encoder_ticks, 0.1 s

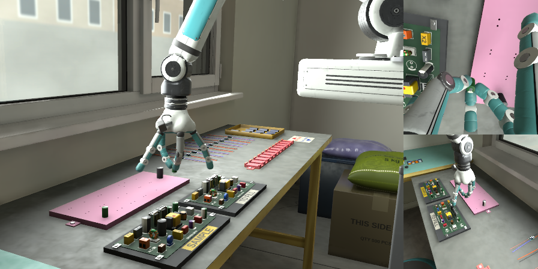R joints -31 47 107 1 25 59, 485 259 67, 0 1 -100, 88 -47 0, 8, tips 0 -11 146, 100 -33 140, 8 10 146, -8 10 146, -89 -29 145. Torso joints 762. Camera -272 999 348, 66 -73 -18, -74 -67 3
1693,2586,3269,2054,2332,2717,8,0,-11,146,100,-33,140,8,10,146,-8,10,146,-89,-29,145,762

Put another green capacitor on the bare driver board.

1748,2549,3360,2049,2281,2667,0,0,1,139,100,-33,140,1,2,140,-1,1,140,-89,-29,145,762
